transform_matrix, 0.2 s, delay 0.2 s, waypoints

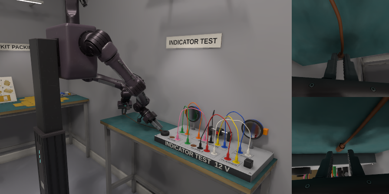R 537 -207 826, 27 -74 -62, 94 34 0, 29. L 537 203 840, 24 47 -85, -89 45 0, 12. Base. Camera -436 -1104 1316, 67 72 -21, 73 -68 1
right matrix: -0.212 0.939 0.270 0.537 0.579 0.343 -0.740 -0.207 -0.788 -0.001 -0.616 0.826; gripper: 0.029
left matrix: -0.383 -0.893 0.237 0.537 -0.757 0.450 0.474 0.203 -0.530 0.002 -0.848 0.840; gripper: 0.012
base: 0.000 0.000 0.000

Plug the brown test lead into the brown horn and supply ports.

right matrix: -0.215 0.937 0.277 0.537 0.578 0.351 -0.737 -0.206 -0.787 0.002 -0.616 0.812
left matrix: -0.381 -0.894 0.238 0.537 -0.756 0.449 0.477 0.204 -0.533 0.002 -0.846 0.839; gripper: 0.000
